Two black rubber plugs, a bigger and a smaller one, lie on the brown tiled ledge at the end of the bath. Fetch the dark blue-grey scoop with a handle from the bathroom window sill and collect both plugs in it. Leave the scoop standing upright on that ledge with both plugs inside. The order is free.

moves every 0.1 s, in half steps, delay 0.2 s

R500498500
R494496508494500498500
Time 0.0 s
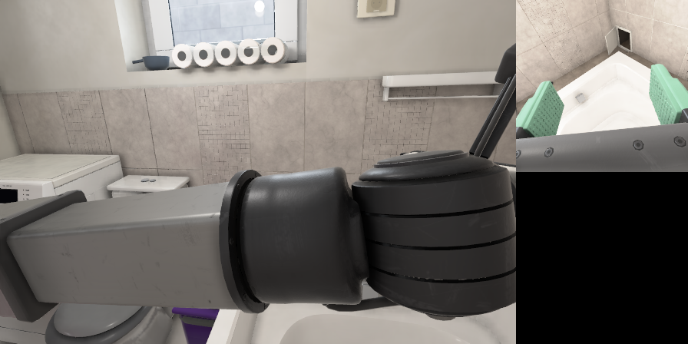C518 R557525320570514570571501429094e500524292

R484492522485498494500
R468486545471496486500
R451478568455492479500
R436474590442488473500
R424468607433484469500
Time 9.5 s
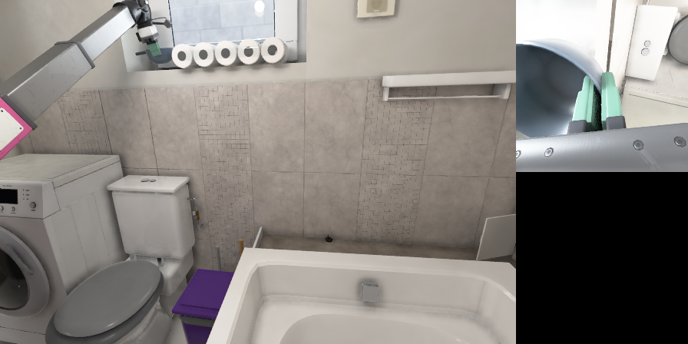C518 R390467579519595526506526404005e375435546

R508478379
R507480386500498500500
R508482399
R507486418
R503488442
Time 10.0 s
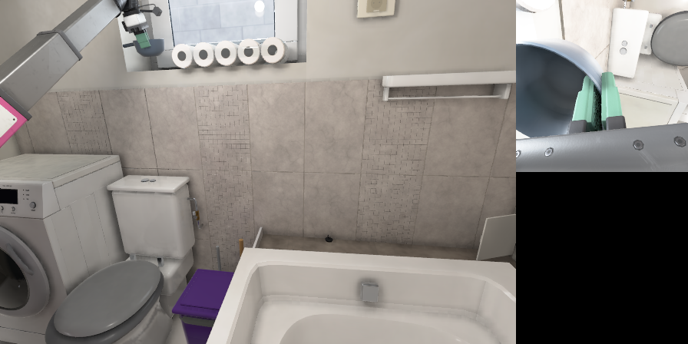C518 R390462550519594527506526404005e375431518

R504490460498500499500
R502494479
hold
hold
hold
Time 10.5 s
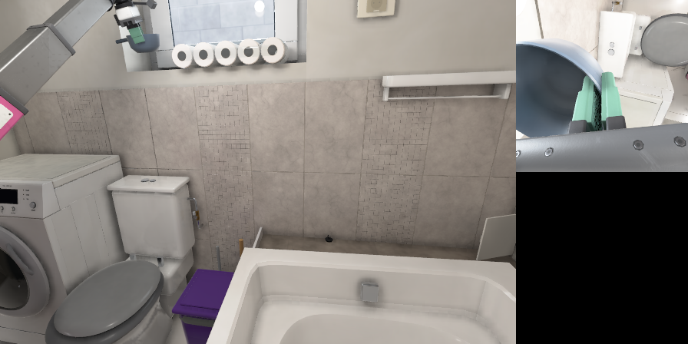C518 R391460536519595526506525403005e375430505

R515506491
R531518483
R555538473502502501500
R571552465500504500500
R593568455
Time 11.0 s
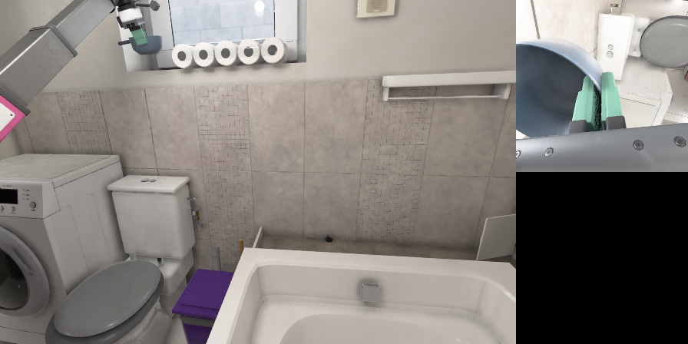C518 R395463534519595526506525403005e378432504

R604574451501504498500
R609578448501504498500
R607580448498504499500
R610580447498504499500
R610580447
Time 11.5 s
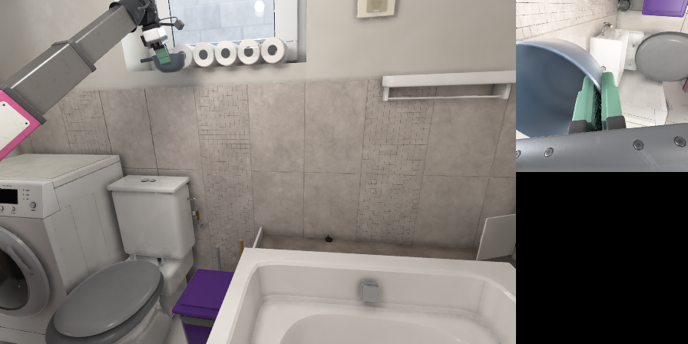C518 R419482524520595525503525403005e397448494

R609580448501504498500
R608582450501504498500
R608582455498504499500
R609582457498504499500
R610584460498506499500
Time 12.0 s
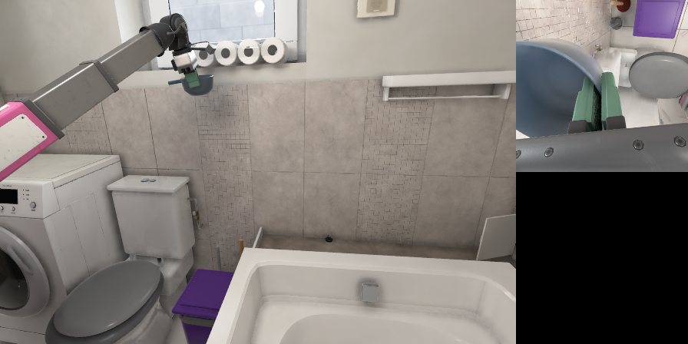C518 R446504511521595524500524403005e421468483

R610586462
R610586466501504498500
R611586469500504500500
R610588471498504499500
R610588475498504499500
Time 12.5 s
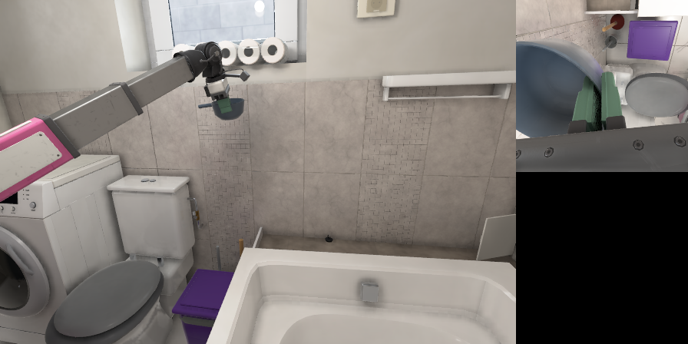C518 R477529502522595522496523403005e450492474

R610588477500504500500
R608588481500504500500
R609590483498504499500
R609592488498504499500
R609592490500504500500
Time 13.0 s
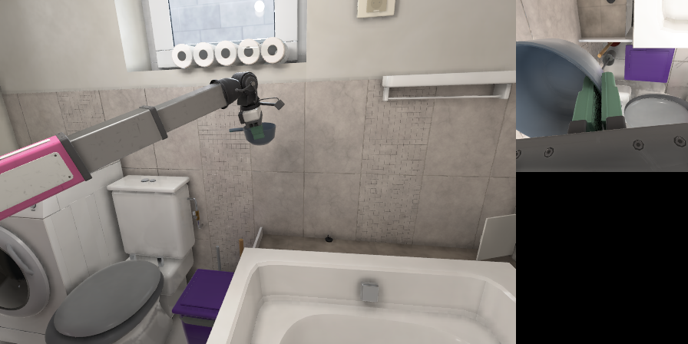C518 R502550497523595520494522403005e470508471

R608592491500504500500
R606592495500504500500
R607592498498504499500
R606594501498504499500
R607594504498504499500
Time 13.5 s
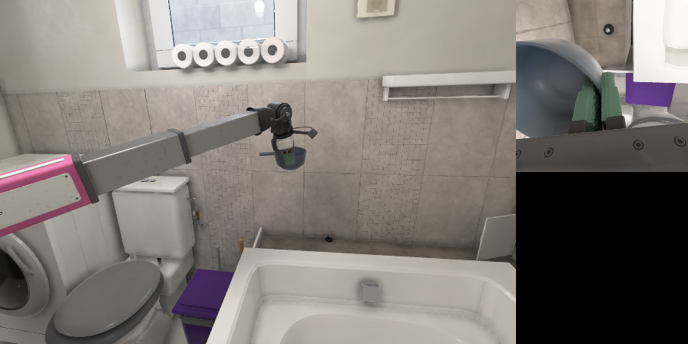C518 R530574495523595519490521403005e496530471

R606594506500504500500
R605594508500504500500
R605594508500506500500
R605594508
R605594508499504502500
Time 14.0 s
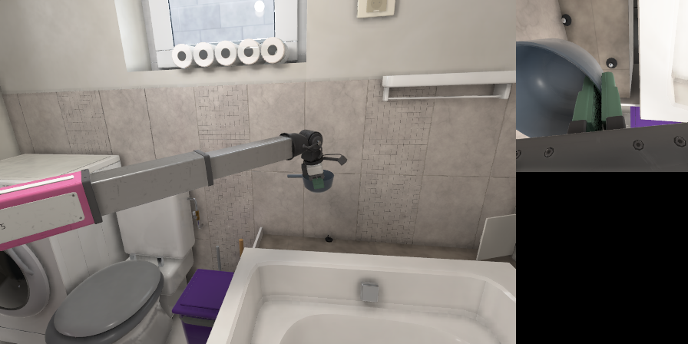C518 R560602497524596516486520403005e527557476

R603594507497504501500
R600598505
R594598505500504500500
R585602505
R576606506500502500500
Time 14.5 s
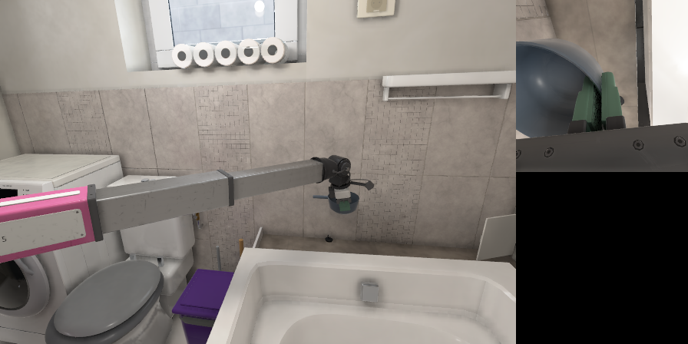C518 R586627499523596514483518403005e553580479

R568610505498502499500
R559610503
R549608501
R540608502
R532594503
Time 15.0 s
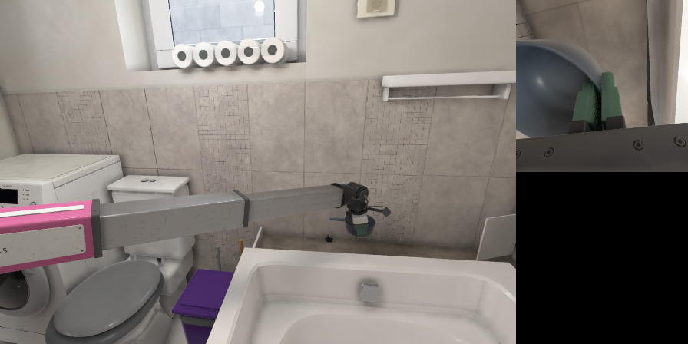C518 R601653501524596513481518403005e567601482

R523580501
R515554500
R509536499
R504514502
R500502500
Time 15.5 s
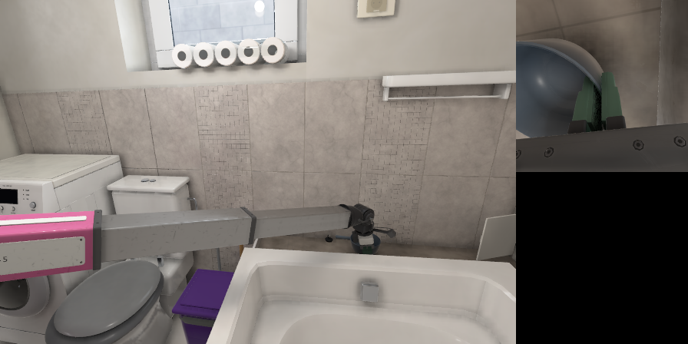C518 R608675501524596513481518403005e575624483

hold
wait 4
R497496501
hold
hold
hold
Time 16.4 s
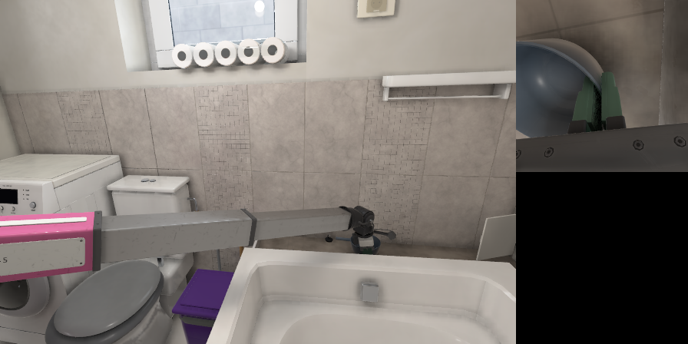C518 R608676501524596513481518403005e575625483

R500498500
R500502500
R500506500
R501508498
R501508498
R501508498
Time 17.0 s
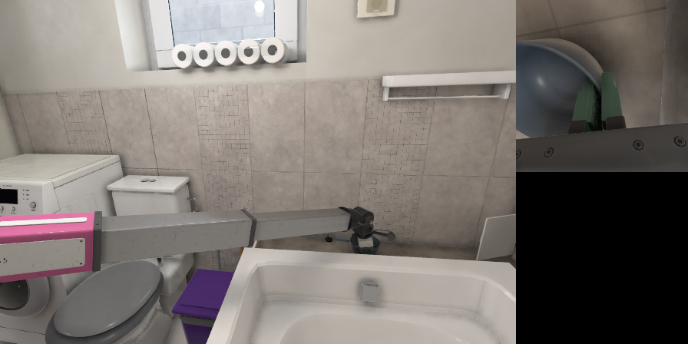C518 R608677502524596513481518403005e575626483

R500496500
hold
hold
hold
hold
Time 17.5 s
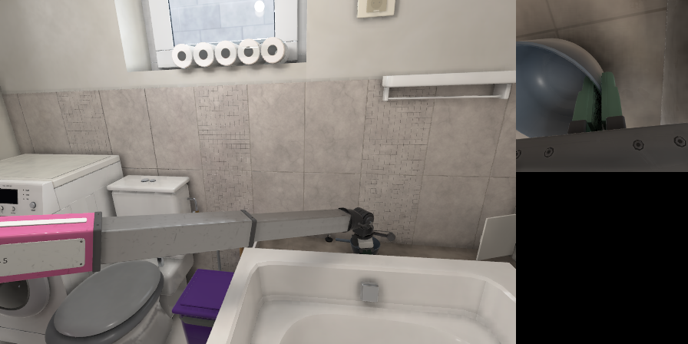C518 R608678502524596513481518403005e575626483

hold
R499496497500500500523
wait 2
R500498500
hold
R498486499
R493470497
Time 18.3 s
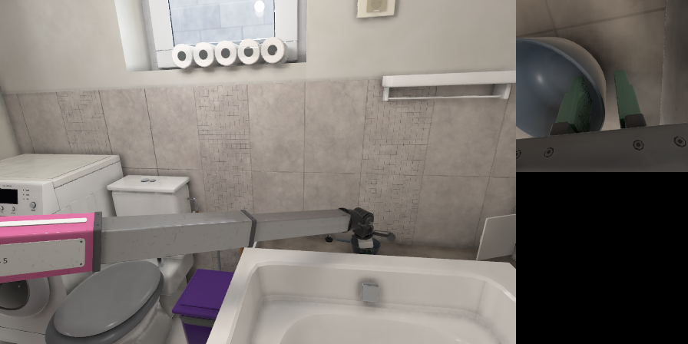C518 R608678501524596513481517403028e575626483

R484448497504506502500
R474430500506514502500
R463432517512532507500
R452452536518550514503
R450474552523564518500
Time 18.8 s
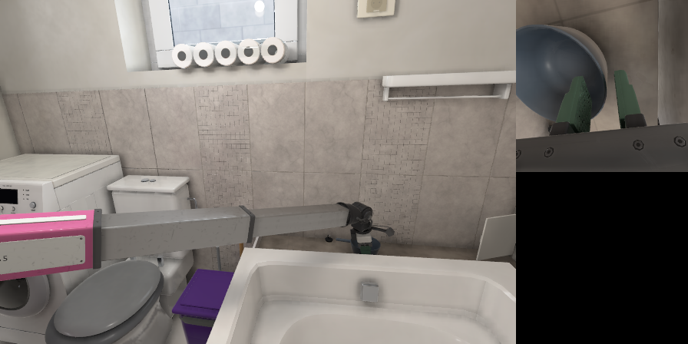C518 R605669501523596514477519405028e572618482

R452486556524568519506
R452496556524568521500
R452500558523568523503
R452504558520568524500
R454508557520568524503
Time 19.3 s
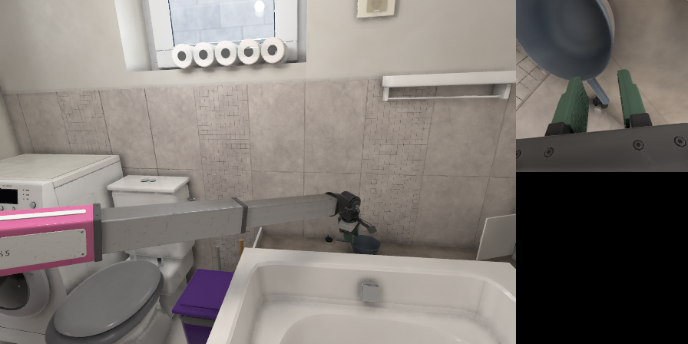C518 R593663513518596521430528434034e563613490

R452516556520566526500
R452520556520566526503
R457522549516558524500
R465522542513550521503
R474518530508536517500
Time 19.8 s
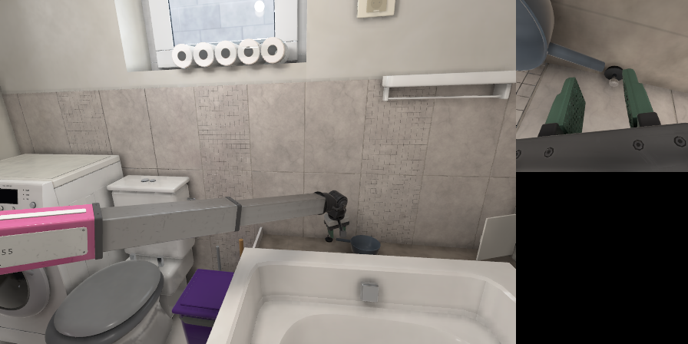C518 R580667530512595529401514495043e553618502

R482512521506526511500
R492506509504514506500
R497500503
hold
hold
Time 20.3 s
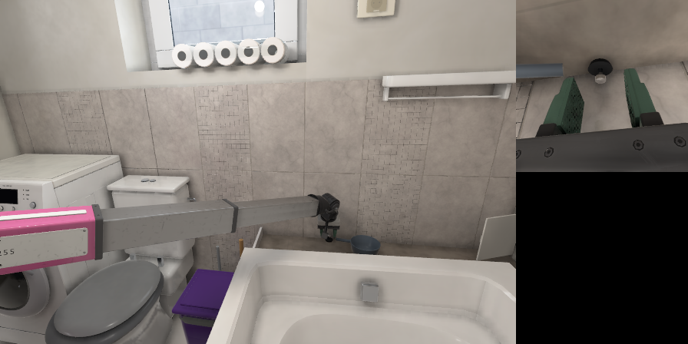C518 R575671536510594532402503520046e550621505

hold
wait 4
R505500509500500500490
R508506521
R513518530
R515528530
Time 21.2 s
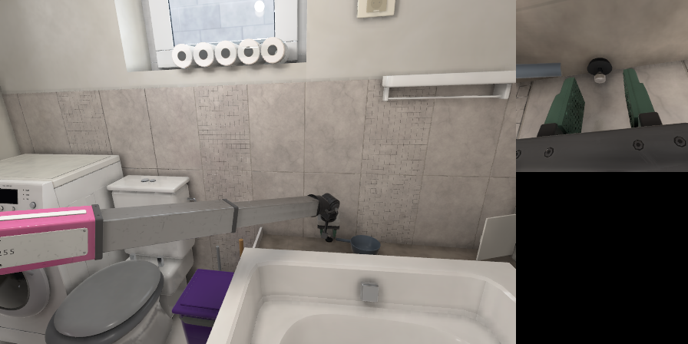C518 R575672537509594532402503520036e550621506

R514538523
R510540517
R507534509
R504522506
R502508501
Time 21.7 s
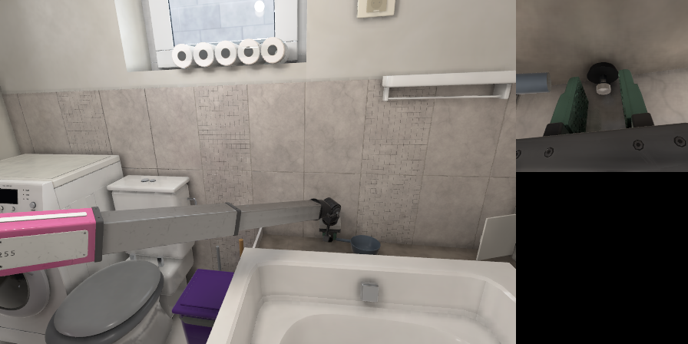C518 R579680543509594532402503520036e554629512

R500500500
R500496500502500501464
hold
hold
hold
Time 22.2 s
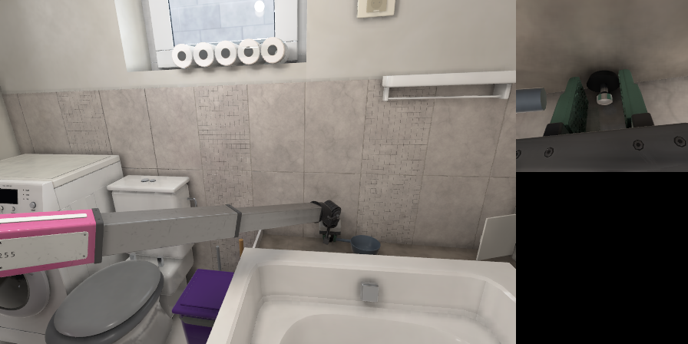C518 R579683544509594533402502520036e554632513

hold
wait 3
R499482493
R497466486
R499442478500502500500
R503428468500506500500
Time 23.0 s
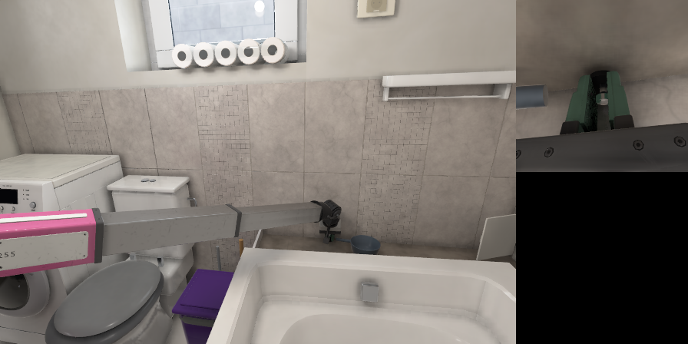C518 R579680542509594533402502520015e554629512

R521424457497516501500
R545432445497528501500
R571454439497542501500
R587476439497550501500
R596490443498552499500
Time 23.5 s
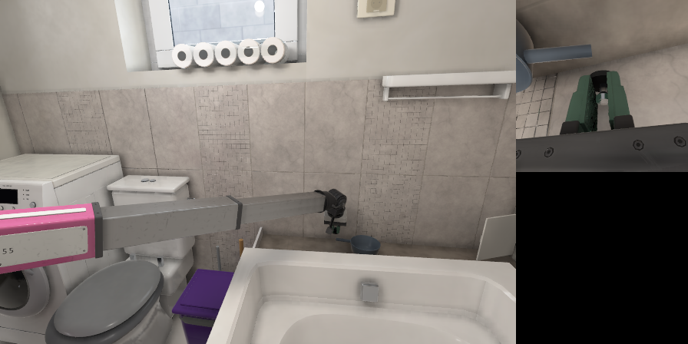C518 R585665533513594530406502534015e556617505

R594492442501552498500
R579494451501546498500
R565494460501536498500
R548496473501526498500
R532496481503518499500
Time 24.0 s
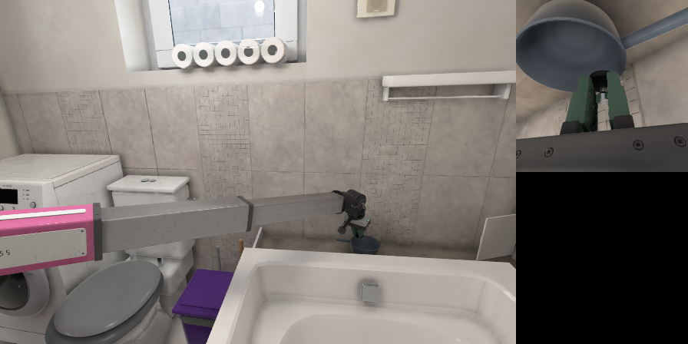C518 R606663519524595522429502570015e572614496

R515496491
hold
hold
hold
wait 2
R497498501
